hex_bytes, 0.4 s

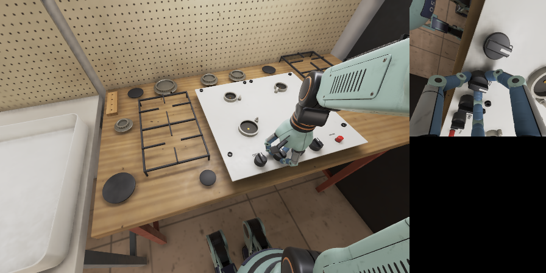R 246 467 284, 1 100 1, -14 -1 99, 30, tips 0 -21 145, 20 12 145, -21 13 145. Base. Head -17 53. Camera 1349, 0 79 61, 100 0 0

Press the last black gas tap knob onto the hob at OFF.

7FE8017DA800800800AA180068986D9A58F38A46528EA8A4800800800800800
